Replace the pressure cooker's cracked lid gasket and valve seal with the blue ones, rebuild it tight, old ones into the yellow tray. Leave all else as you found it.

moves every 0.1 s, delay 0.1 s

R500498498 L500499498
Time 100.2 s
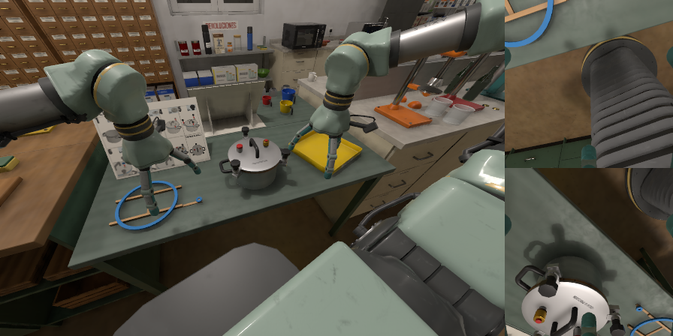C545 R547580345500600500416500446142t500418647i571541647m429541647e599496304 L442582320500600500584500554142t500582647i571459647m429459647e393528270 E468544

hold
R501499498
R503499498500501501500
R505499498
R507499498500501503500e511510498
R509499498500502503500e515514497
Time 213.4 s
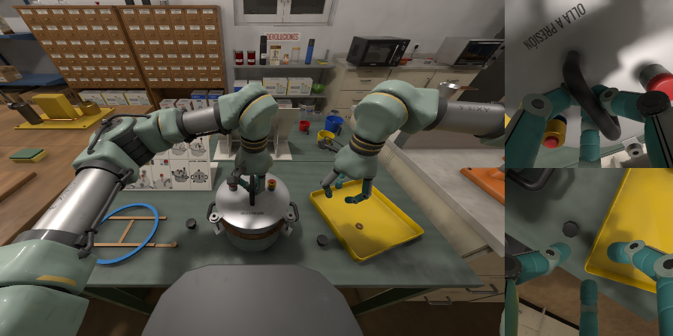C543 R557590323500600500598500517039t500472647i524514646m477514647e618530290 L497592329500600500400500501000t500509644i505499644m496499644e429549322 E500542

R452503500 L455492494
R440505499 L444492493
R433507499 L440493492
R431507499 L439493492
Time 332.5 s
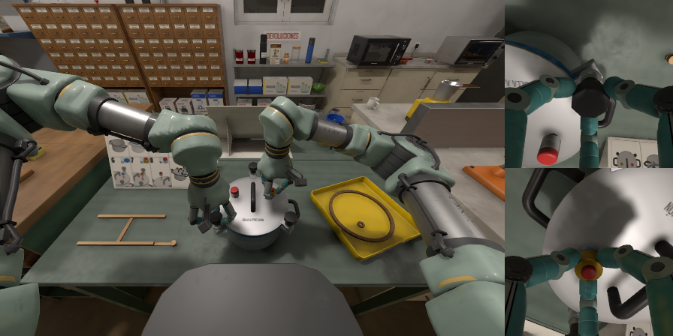C543 R513601333500600499401500490019t500482646i515508645m484509646e580558319 L474599309500600500420500440030t500524646i519489646m480489646e407520308 E500542

R499497500501498500500t500506498i493498497m507495497 L499498498500498500500t500496499i495504498m505502498
R499497500501495500500t500501500i499500500m501500500 L499498498500495500500t500501500i499500500m500501500
R499497500501485500500t500499500i501501500m499501500 L499498498500486500500t500502500i501499500m499499500
R499498499500474500500t500497500i502501500m498501500 L500499498500474500500t500503500i502499500m498499500
R500498499500459500500t500497499i503502499m497502499 L500499499500457500500t500504500i503499500m497499500
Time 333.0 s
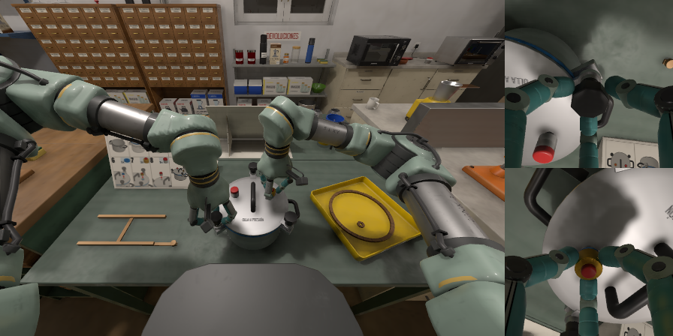C543 R513600334500600500403500477024t500480647i517510646m482510646e580557319 L474599309500600500429500430035t500526646i521488647m478486647e406520308 E500542

R500499499500450500500 L500499499500443500500t500504500i506497500m495498500
R500499499500443500500m498501500 L500499499500434500500
R500499499500441501500t500498500i502501500m498501500 L500499499500431501500t500502500
R500498499500441501500i502501501m499501501 L500499499500431501500e499508503
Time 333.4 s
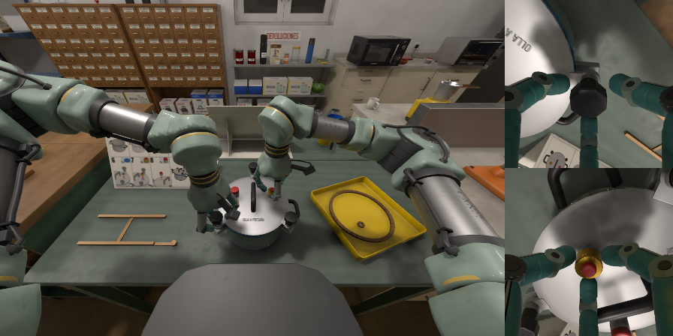C543 R513600334500600500428500431029t500478646i519511645m480511646e581553319 L474599309500600500480500402044t500530646i526485647m474485647e406522309 E500542

R501498499500441501500t500498501m499501501 L500499499501431500500
R501498499500441500500m499501501e501487499 L501499498501430500500
R501499498500442500500 L500499498501430500500
R500499498501448500500 L500499499500430500500
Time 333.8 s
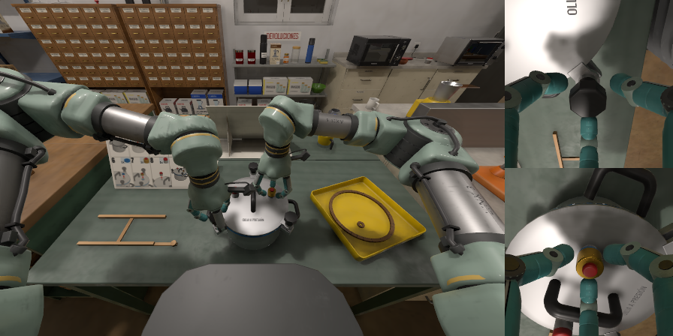C543 R513600334500600499496499400033t500475647i521512646m479512647e581546318 L474599309500600500565500424045t500531646i527485647m473485647e406526310 E500542

R500499499501456500500i501501500 L500499499500430500500
R500498499500471500500 L500499499500430500500
L500498499500430500500
L500499499501430500500
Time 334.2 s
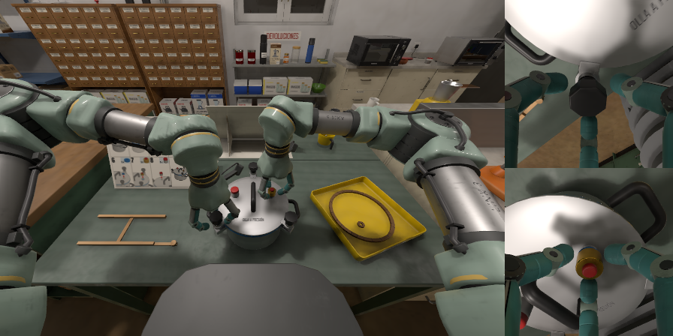C543 R513600334500600500535500406033t500475647i522512646m479512647e582544318 L474599309500600500599500485045t500531646i527485647m473485647e405529311 E500542

R500499499 L500498499501430500500
L500499498500431500500
L501499498500431500500
L501499498500430500500
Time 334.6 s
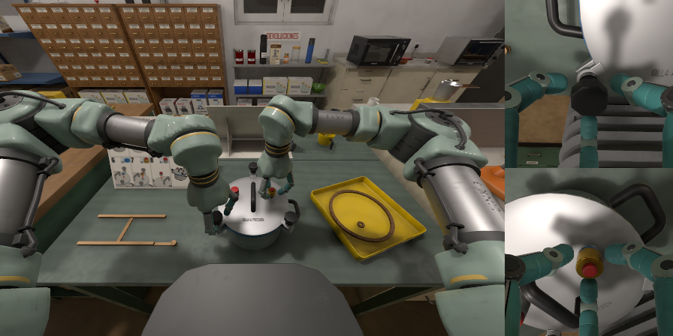C543 R513600334500600499536499407034t500475647i522513646m479512647e581543318 L474599309500600500580500561045t500531646i527485647m473485647e404533312 E500542

L500499499500430501500
L500499499500430500500
L500499499500430500500
L500499499501430500500
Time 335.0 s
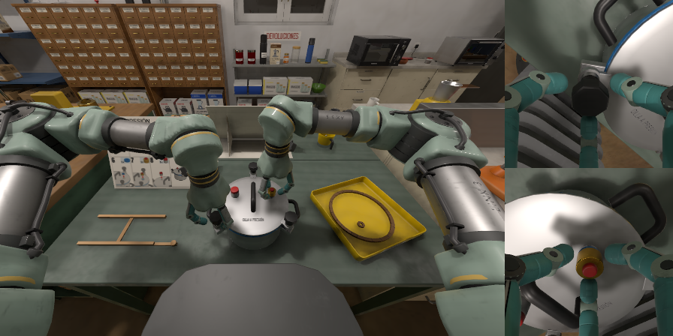C543 R513600334500600499536499407034t500475647i522513646m479512647e581543318 L474599309500600500511500599045t500531646i527485647m473485647e404539313 E500542

L500499498500432500500e501513502
L501499498500438500500
L501499499500448500500
L501499499500466500500
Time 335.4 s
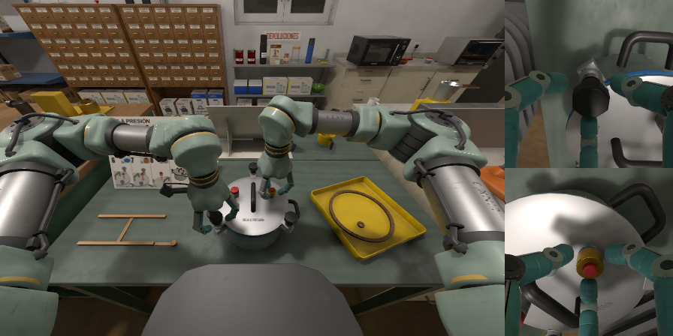C543 R513600334500600499536499407034t500475647i522513646m479512647e581544318 L474599309500600500434500575045t500531646i527485647m473485647e404545314 E500542

L500499499
hold
hold
hold
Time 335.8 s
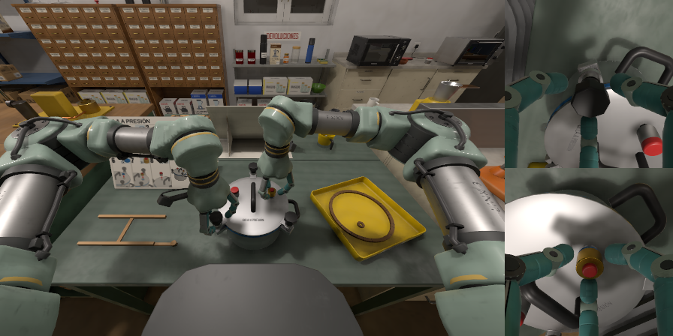C543 R513601334500600499536499407034t500475647i522513646m479512647e581544318 L474599309500600500423500564045t500531646i527485647m473485647e404546314 E500542

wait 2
Rt500505500i496498500m505497500 L500499499500501501500t500493501i493504500m508504500
L500499499500503500500t500498500i496502499m505503499
Rt500505500 L501498499500507500500t500488496i484509493m517510493
Rt500504500i496498500m503498500 L501498499500511500500t500495500i496502500m505503500
Rt500501500i499499500m501499499 L500498498500521500500t500499501m499499501
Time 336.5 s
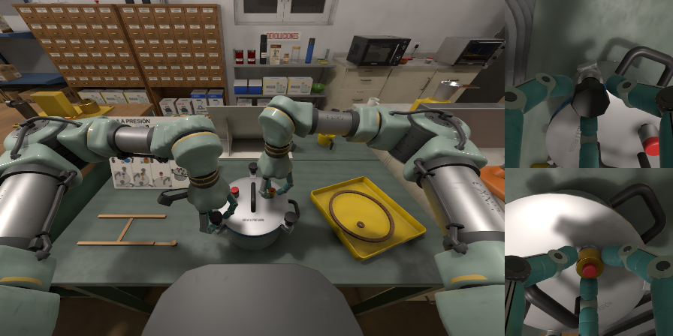C543 R513601334500600499536499407025t500480647i518511646m483510647e581544318 L474599309500600500426500568031t500525645i519489644m479488646e405545314 E500542

Rt500509496i490494495m512493494 L500498498500532500500t500492497i491506496m512506495
Rt500515492i482490489m520489488 L500499498500546500500t500480490i476514485m527514483
Rt500517491i479488487m523487486 L500500499500556500500t500476487i472517480m532517478
L500499499500562500500t500481490i479514486m526514484
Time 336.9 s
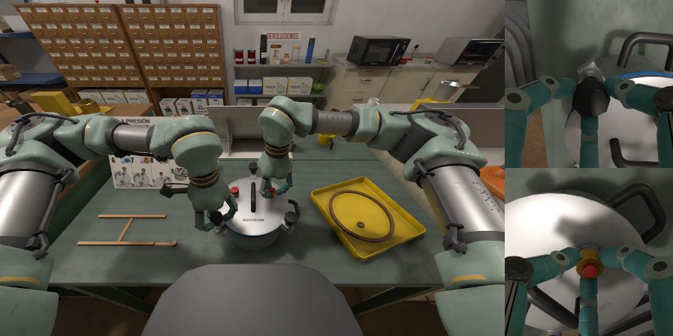C543 R513601334500600499536499407020t500483646i516510645m485509646e581544318 L474599309500600500457500590029t500524646i518489645m480489646e405542313 E500542

Rt500518490i477487486m524487484 L501498499500564500500t500482491m525514485
Rt500519489i476486484m525486483 L501498498500565500500
Ri475486484m526486483 L501498498500565500500t500479489i475515483m528516482
Rt500520489i474486483m526486482 L501498498500565500500t500480490i477514485m526515484
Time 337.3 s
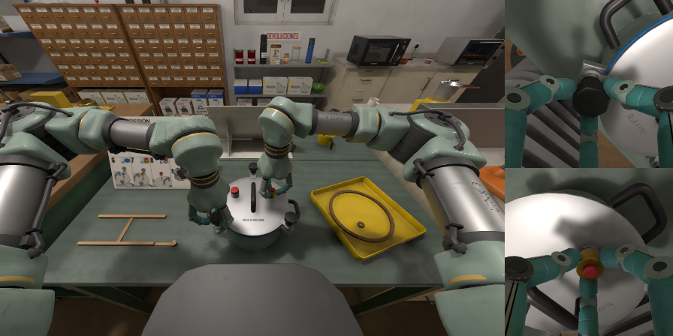C543 R513601333500600499536499407019t500483645i516509645m485508646e582544318 L474599309500600500520500598029t500524645i518489645m481489645e405538312 E500542

Rt500521488i473485481m528485480 L501498498500565500500t500477488i474516482m529516481
Rt500522487i472484480m529484479 L501498498500565500500t500474486i471517478m531518477
Rm529484478 L501498498500566500500t500473485i469518477m533519476
Rt500524485i469482476m532482475 L501498498500566500500
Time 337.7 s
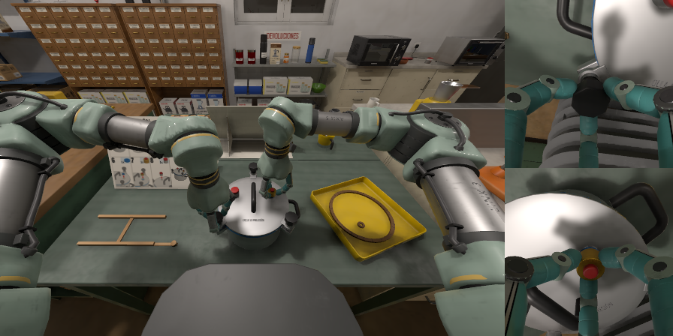C543 R513601333500600499536499407018t500484645i516509645m485508646e582544318 L474599309500600500581500558028t500524645i518490645m481489645e405533311 E500542

Rt500525484i468482474m533482473 L501498498500563500500
Ri468482475m533482474 L501498498500552500500
L501498497500539500500
L500498497499529500500
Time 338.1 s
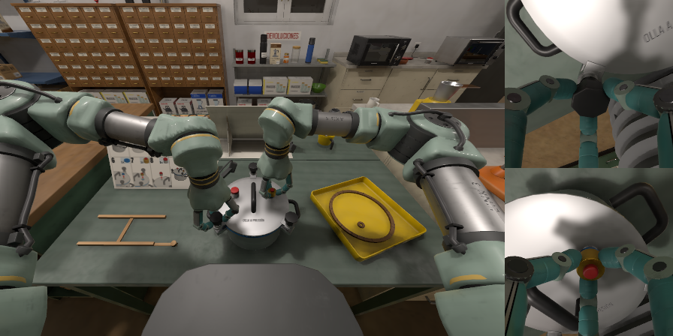C543 R513601333500600499536499407018t500484645i516509645m486508645e582544318 L474599309500600500599500490028t500523645i518489645m481489645e405529310 E500542

Ri467481474m533482473 L500498497499524500500
L500498497499523500500
L500498497500523500500
L500498497500523500500
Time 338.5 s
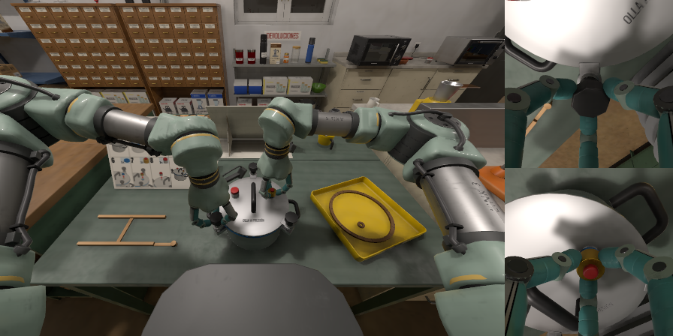C543 R513601333500600499536499407018t500484645i516509645m486508645e582544318 L474599309500600500591500459028t500523645i518489645m481489645e405528310 E500542

L500498497500523500500
L500498497500523500500
L500498497500523500500
L500498497500523500500
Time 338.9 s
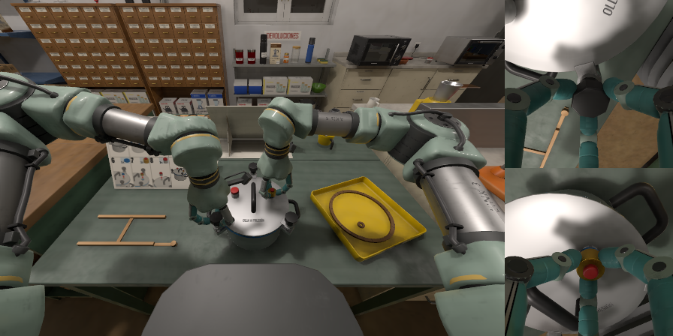C543 R513601333500600499536499407018t500484645i516509645m486508645e582544318 L474599309500600500577500436028t500523645i518489645m481489645e405527310 E500542

L500498497500523500500i470520477
L499498497500523500500
L499498497500524501500
Rm533483474 L499498497499524501500
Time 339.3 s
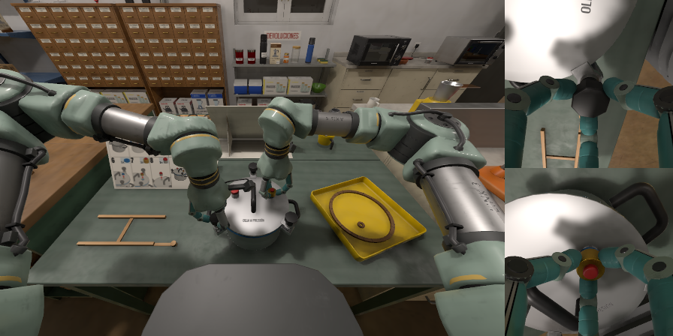C543 R513601333500600499536499407018t500484645i516509645m486508645e582544318 L474599309501600501555500416028t500523645i518489645m481489645e406525309 E500542

L499498497499523501500
L499498497499523500500
L499498497500523500500
L499498497500524500500
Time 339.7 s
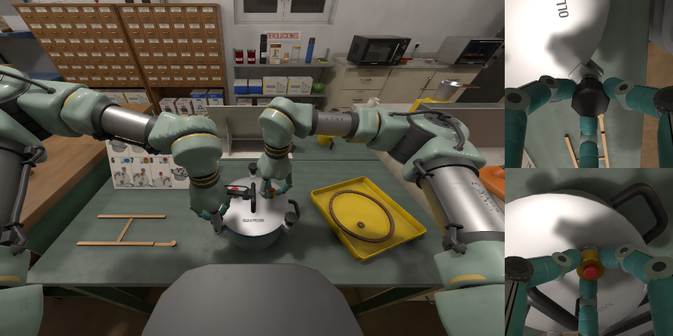C543 R513601333500600499536499407018t500484645i516509645m486508645e581544318 L474599309500600500530500405028t500523645i518489645m481489645e406524309 E500542

L499498497500523500500
L499498497500523501500
L499498497500523501500
L499498497500519501500
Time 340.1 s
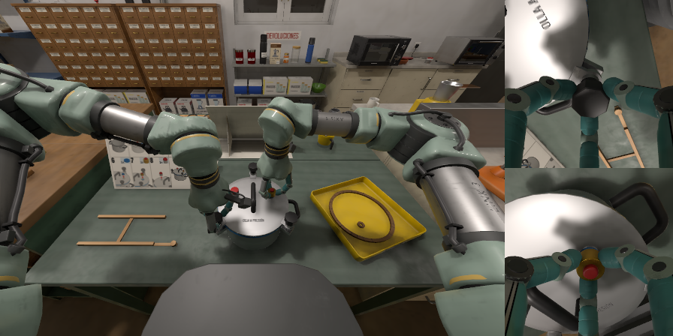C543 R513601333500600499536499407018t500484645i516509645m486508645e581544318 L474599309500600500504500400028t500523645i517488645m480490645e406523309 E500542

L499498497499514500500
L498498497499510500500t500474486i472522477
L498498497500508500500
L498498497500508500500
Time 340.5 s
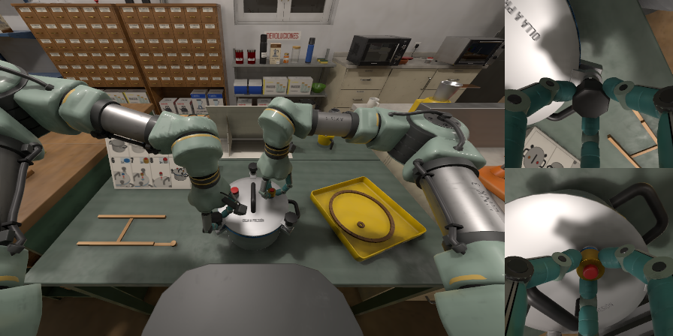C543 R513601333500600499536499407018t500484645i516509645m485508645e581544318 L474599309500600500488500401028t500523645i516488645m479490646e406522309 E500542

R501496499501500500500t500524485i468482474m534484474 L498498497500508500500i473523477m535517475
L498498497500509501500
L498498497500508501500
L498498497500508501500
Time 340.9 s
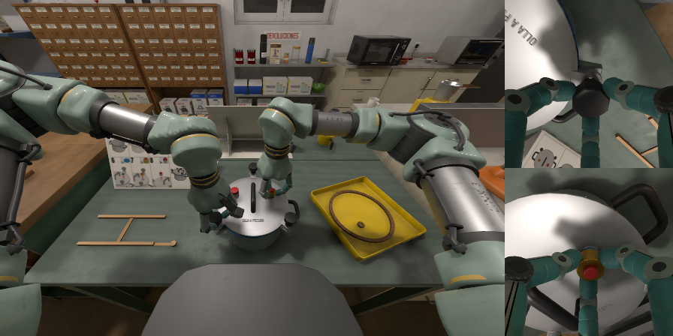C543 R513601333500600499536499407018t500484645i516509645m485508645e581544318 L474599309501600500480500402028t500523645i516488645m479490646e406522309 E500542

L498498497499508500500i473524477m536516475
L498498497499509500500
L498498497500509500500
L499498497500508501500
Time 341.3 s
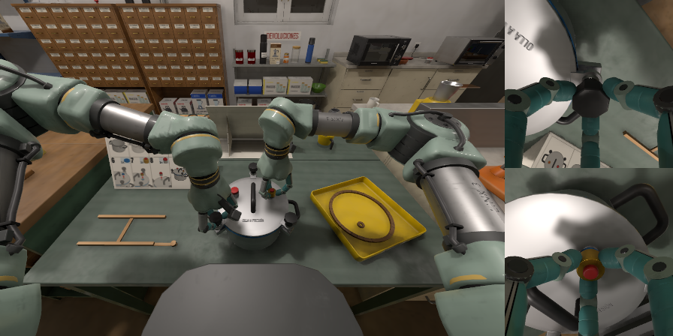C543 R513601333500600499536500407018t500484645i516510645m485508645e581544318 L474599309500600500471500404028t500523645i516488645m479490646e406522309 E500542

L499498497500508501500
L499498497500508501500i474525477m536515475
L498498497500509500500
L498498497500509500500
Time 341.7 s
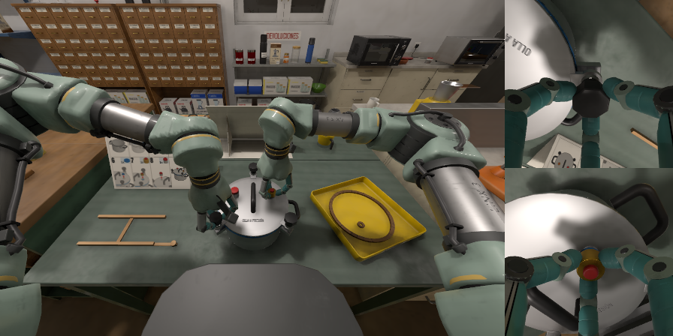C543 R513601333500600499536500407018t500484645i516510645m485508645e582544318 L474599309500600501462500407028t500523645i516488644m479490646e407521309 E500542

L498498497499509500500
L499498497499509500500i475526477m537514475
R500499499500500500500 L500499499500499500500
Ri468481473m535485473
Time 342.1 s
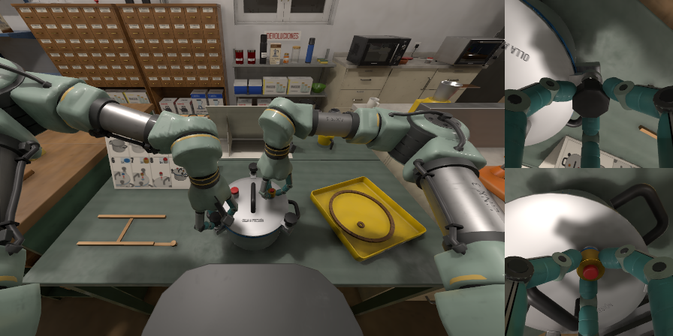C543 R513601333500600499536500407018t500484645i516510645m485508645e582544318 L474599309500600500454500411028t500523645i516488644m479490646e407521308 E500542

hold
hold
hold
Rt500519490i473485482m527487482 Lt499480490i477518483m529511483
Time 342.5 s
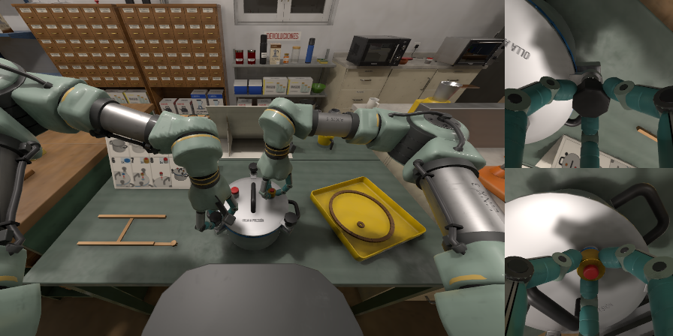C543 R513601333499600499536499407017t500485645i516509645m486508645e582545318 L474599310500600501458501409028t500523645i517489645m480490646e407521309 E500542

Rt500506497i490494495m510495495 Lt500493497i493508496m511504496
R500498499t500499500i501500500m499500500 L500498498t500501500i501500500m499500500
Rt500498500i502501500m499501500 Lt500502500i502499500m499499500
Rt500497500i502501500m498501500 Lt500503500i503499500m498498500
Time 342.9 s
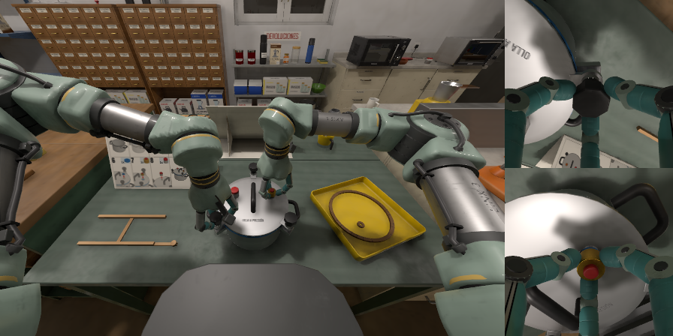C543 R513601333499600499536499407022t500482645i518510646m484509646e582544318 L474599310500600501458501409032t500525645i518487645m478489646e407521309 E500542

Rt500497500i502501500m498501500 Lt500503500i503499500m498498500
Lt500503500
Lt500501500
R501499498t500498500m497502500 Lt500501501i504499501m498498500
R501500497t500497501 L500499498t500501501i505499501m498498500
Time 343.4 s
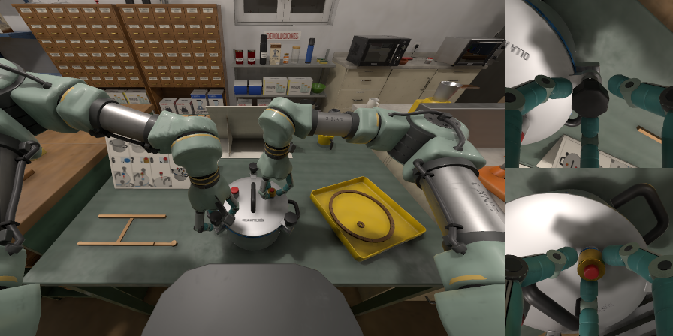C543 R513601333500600499536499407027t500480645i520511646m482510646e582544318 L474599309500600501458501409038t500529645i521486645m476487646e407521309 E500542

Rt500497501i501501500m497502500 L499499498t500502501m498498500
R501500497t500497501i501501501 Li503499501
hold
Ri501501501 Lt500501500
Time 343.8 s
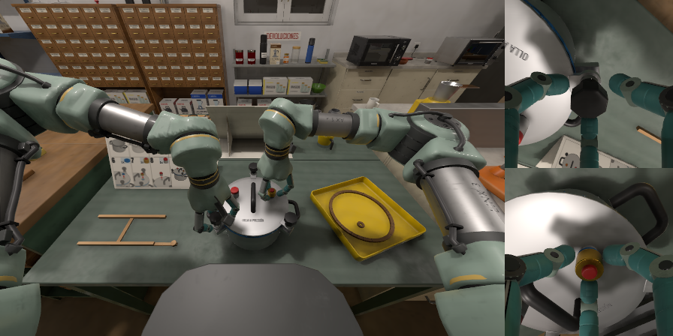C543 R513602333500600499536499407032t500476646i521512646m479512646e582545318 L474599309500600501458501409044t500530646i526485646m474485646e406521309 E500542

Li501500500
Lm500499500
Rt500503501i496498500m502498501 Lt500496500i496502500m503501500
Rt500509501i496497500m508495501 Lt500489500i491505500m509505500
Rt500505500i495497500 Lt500494499i492504498m507504498
R500499499500501500500t500506500i495497500m505497500 Lt500498500i498501500m501501500
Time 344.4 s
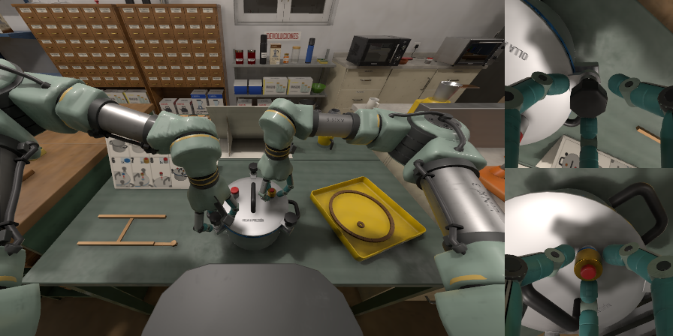C543 R513602333500600499536499407025t500480647i518511647m482510647e582545318 L474599309500600501458501409034t500524647i522487647m478487646e406521309 E500542

R500499499500502500500t500500499i495497500 Lt500496499i495503498m505503498
R500499499500504500500t500512495i489494494m512493493 Lt500487495i484509493m516509493
R500499498500505500500t500519491i481489488m521488487 Lt500485494i482511491m518510492
R500499499500508500500t500519491i481489487m522487486 Lt500484493i480512489m520512490
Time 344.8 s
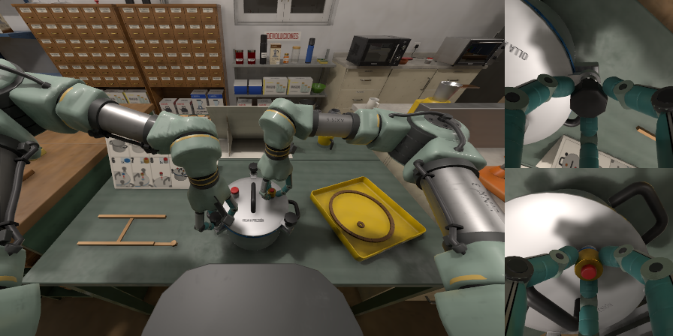C543 R513602333500600499534499406020t500481647i516509647m485509647e582545318 L474599309500600501458501409030t500522646i520489646m479488646e406521309 E500542

R500498498500510500500t500518491i480488487 Lt500484493i479512489m521512489
R501498498500512500500t500519490i478487486m522487485 L500498498
R501498498500513500500t500518491i480488487m521488487
R501498498500514500500t500519490i478488486m522487486
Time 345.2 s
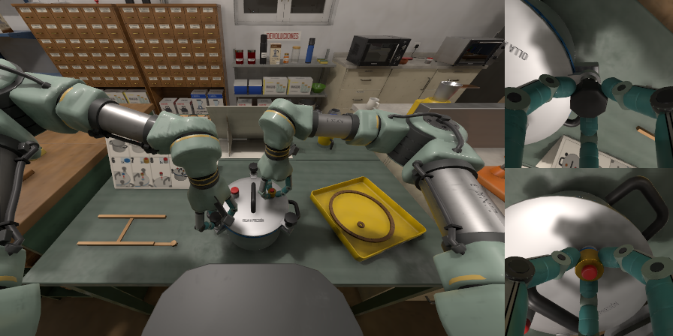C543 R513602333499600499525499403018t500482647i516509646m486508646e582546318 L474599309500600500458501409029t500522646i519489646m480488646e406521309 E500542

R501498498500514500500t500522488i476486483m525486483
R501498498500515500500t500524486i473485480m527484480
R501498498500514500500t500525486i472484479m528484479
R501498498500515499500
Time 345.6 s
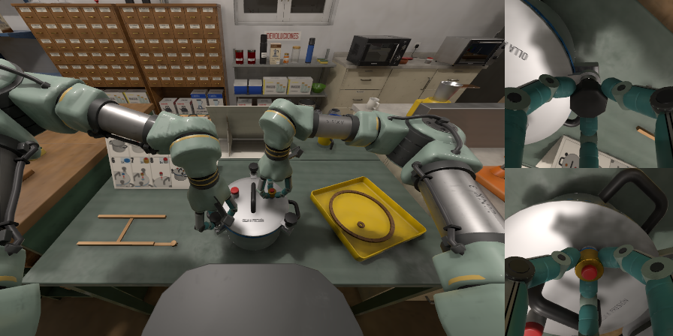C543 R513602333499600499507499400018t500483646i515509646m486508646e582547318 L474599309500600501458501409029t500522646i519489646m480488646e406521308 E500542

R501498498500514499500m529484479
R501498498500515500500
R501498498500514500500
R501498498500515500500 Lt500482492i476513486m523514487
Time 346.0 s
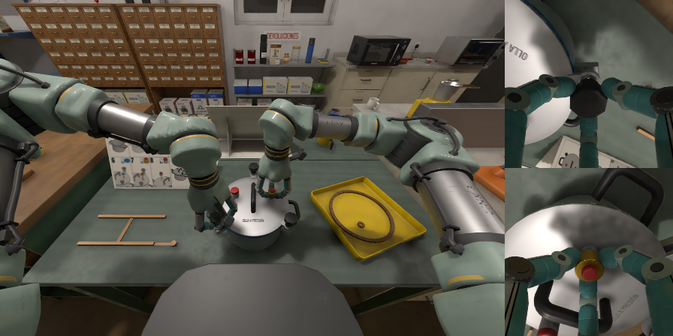C543 R513602333499600500490500400018t500483646i515509646m486507646e582548318 L474599309500600501458501409029t500522646i520489646m480488646e406521308 E500542

R501498498500514500500 Lt500483492i477512487m522513488
R501498498500515500500 Lt500484493i479511488m521512489
R501498498500514500500
R501498498499515499500
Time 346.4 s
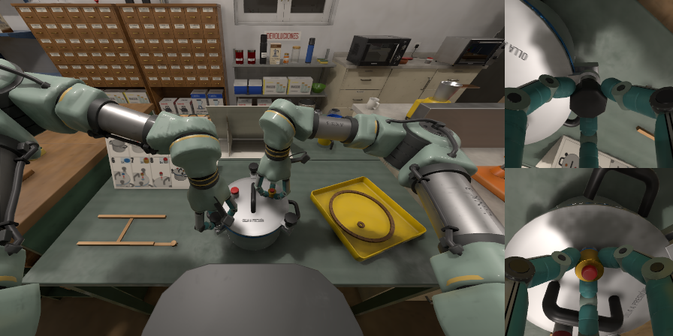C543 R513602333499600500476500403018t500483646i515509646m486508646e582549318 L474599309500600500458501409029t500521646i519489646m480488646e406521308 E500542

R501498497499514499500
R501498497499515500500
R501498497500514500500
R501498497500515500500 Lt500482491i476513485m524514486
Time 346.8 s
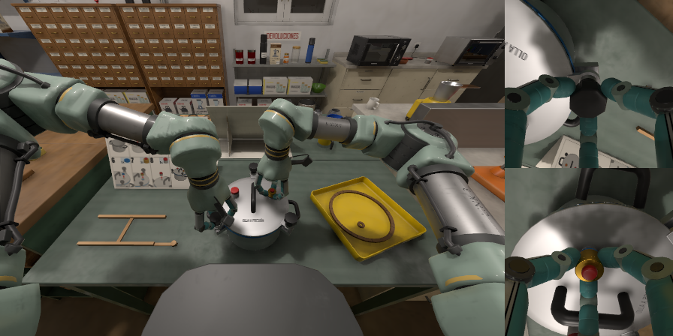C543 R513602333499600499458499409018t500483646i516509646m486508646e582550318 L474599309500600500458501409029t500521646i519489646m480488646e406521308 E500542

R501498497500514500500 Lt500485493i479511488m521513489
R501498497500515500500
R501498497500515500500
R501498497499515500500
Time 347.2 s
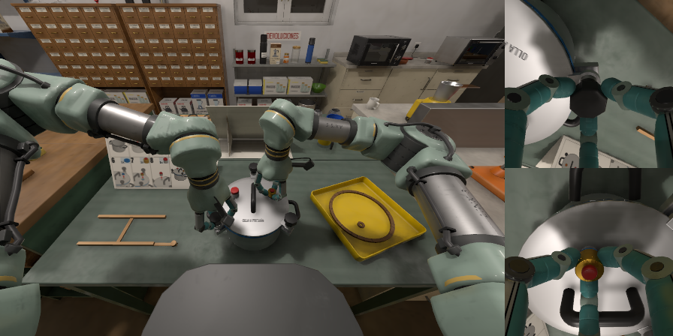C543 R513602333499600500446499416018t500483646i516508646m487508646e582551318 L474599309500600501458501409029t500521646i519489646m480488646e406521308 E500542

R501498497499514500500
R501498497499511500500
R501498497500509499500 Lt500482491i476513486m524514486
R501498497500506499500i470486479m526482480 Lt500485493i478511489m521512489
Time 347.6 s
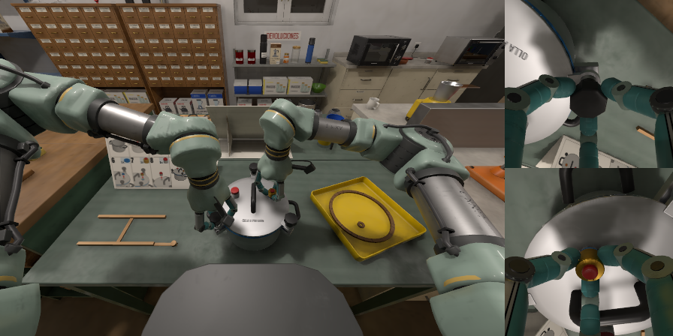C543 R513602333499600500433499426018t500483646i517508646m488509646e582552318 L474599309500600501458501409029t500521646i519489646m480488646e406521308 E500542

R501498497500506500500 Lt500482491i476512486m524514486
R501498497500505500500 Lt500484492i477511487m522513487
R501498497500505500500 Lt500485493i478511488m521513489
R501498497499505500500i469487479m524481480
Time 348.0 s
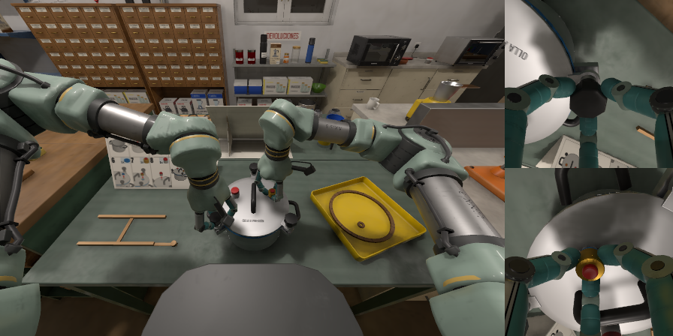C543 R513602333499600500428500430018t500483646i517507646m488509646e581553318 L474599309500600501458501409029t500521646i519489646m480488646e406521308 E500542

R501498497499505500500 Lt500482491i476512486m524514486
R501498497499506500500 Lt500480490i473514483m526516484
R501498497500506500500 Lt500478488i470515481m529517481
R501498497500506500500
